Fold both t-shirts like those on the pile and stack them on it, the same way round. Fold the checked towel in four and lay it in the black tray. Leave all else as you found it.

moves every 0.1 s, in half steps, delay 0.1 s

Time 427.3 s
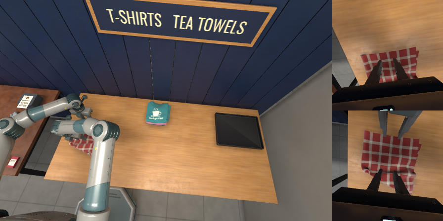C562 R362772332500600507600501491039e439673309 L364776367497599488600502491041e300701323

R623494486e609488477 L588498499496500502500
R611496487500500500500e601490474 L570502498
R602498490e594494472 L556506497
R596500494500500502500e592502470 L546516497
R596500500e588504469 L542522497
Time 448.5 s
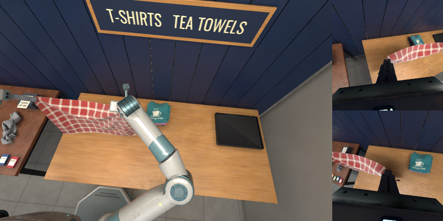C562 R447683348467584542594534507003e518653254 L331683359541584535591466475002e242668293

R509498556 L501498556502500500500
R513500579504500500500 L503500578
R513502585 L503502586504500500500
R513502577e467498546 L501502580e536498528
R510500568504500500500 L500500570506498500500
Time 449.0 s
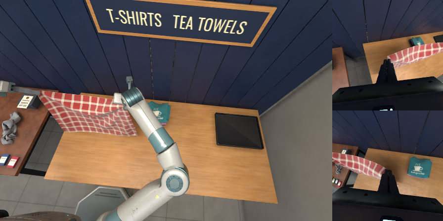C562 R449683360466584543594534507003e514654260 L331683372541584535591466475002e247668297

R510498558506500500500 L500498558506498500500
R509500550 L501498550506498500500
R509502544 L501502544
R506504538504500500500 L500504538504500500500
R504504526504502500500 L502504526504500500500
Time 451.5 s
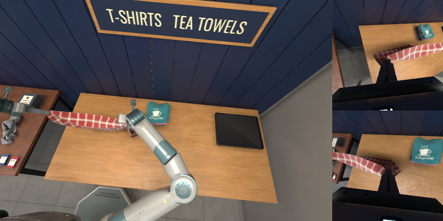C562 R448717340465588531593536502003e524667252 L328717351540588524591464480002e234683289

R490552406482500503500 L490550408484502503500e472516472
R490550408484500503500 L492550408484500501500e476516473
R491548410482500503500 L491550410484500501500e478520475
R491546414484498501500 L493548414482500501500
R493544420484498501500 L491544420482500501500
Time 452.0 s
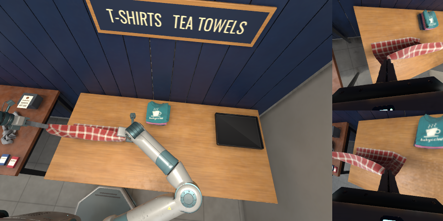C562 R447727322464591521593537498003e529672245 L326727333539591514592463484002e228686282

R493540426486500501500 L491540426484500501500
R494536430486500501500e511512479 L492536430488500501500
R492534434488500501500e509510481 L494534432490500501500
R492532436488500501500e509508481 L494532436490500501500
R492530440490500501500 L494530440490502501500
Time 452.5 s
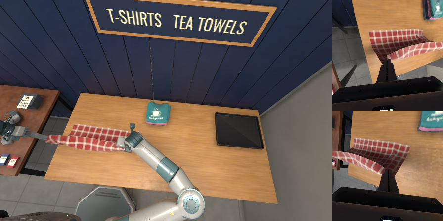C562 R445735308464592513593537495003e531675240 L325735320539592506592462488002e224689278

R494528442490500503500 L495530444488502501500
R495528446490500503500 L495528446488502503500
R495526448488498503500 L495526450490500503500
R495522452488498501500 L495522452490500501500
R495520458490500501500 L495518458490500501500
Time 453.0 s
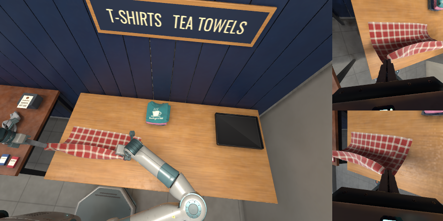C562 R444741297462592507592538492003e533678236 L324741309537593499592463490002e222691275

R498512470492500500500 L496512470
R499506484496500500500
hold
hold
hold
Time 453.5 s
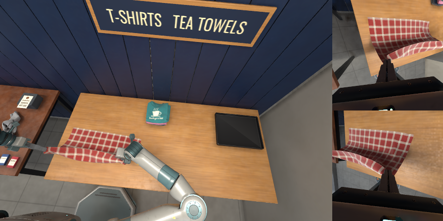C562 R444743294462593504592538491003e533679235 L324743306537593496592462491002e222692274

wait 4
R500508500 L501506514
R502516504500502500500 L502512532
R505526510 L505520548500502500500e516504525
R507528516500504500500 L505524554
R507530520 L505526554
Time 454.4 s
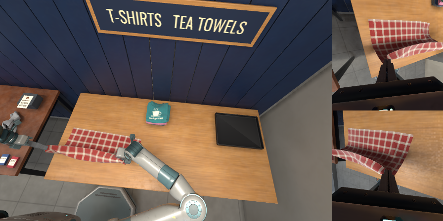C562 R444746295462593504592538490003e533680236 L324745311537593496592462490002e224693277

R507530524502504500500 L505526554502502500500
R506532530502504500500 L505528552
R506534534 L505530552502504500500
R509534542500504500500 L507534552
R509536548e486502537 L509538552500504500500
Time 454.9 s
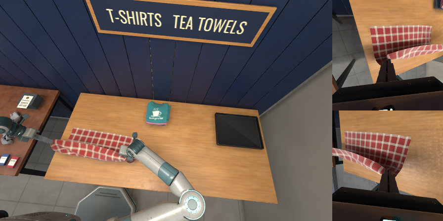C562 R446752301462592505592538488003e532682240 L325751322537593495592462488002e228696282

R509536552500504500500 L509538552
R509538552 L509540552502502500500
R509540552502504498500 L507540552502502500500
R509540550 L507542552
R509542550502504500500 L507544554502502500500
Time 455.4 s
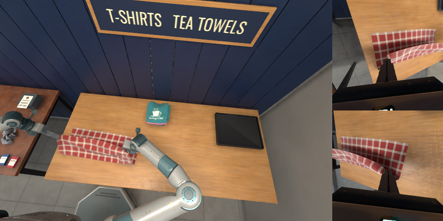C562 R448761312462593505591538486003e530683247 L327759333537593494592462486002e233700288

R509542550 L509546554502502500500e532516532
R511544547500504500500 L509546552502504500500
R509544548e480510541 L509546550
R509546544 L507546548
R507546544502502500500 L507548546
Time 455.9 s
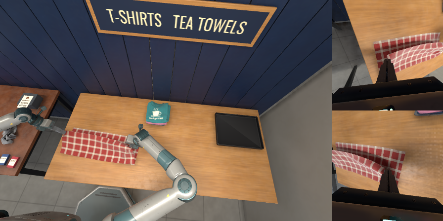C562 R449769321462592506591538484003e527686253 L329768343537593493591462484002e238702293

R508548540 L505550544
R508548538 L507550542
R506546536 L506548538
R506544532 L506544534
R504540528 L504540530
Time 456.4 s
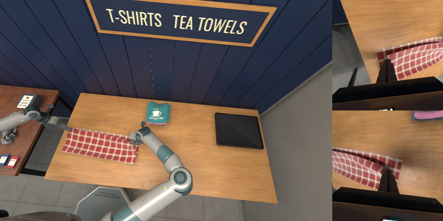C562 R451780330462592506591538484003e523691260 L331779353537593493591462484002e245708299

R503536524 L502538526
R503532522 L503534522
R503530518 L503532520
R503528516 L503528516
R503524512 L503524514
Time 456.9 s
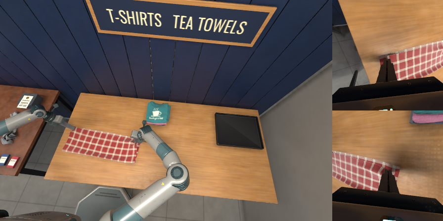C562 R452787335462592506591538484003e521695264 L331787358537593493591462484002e249712301

R502514508 L500516508
hold
R500500500
hold
hold
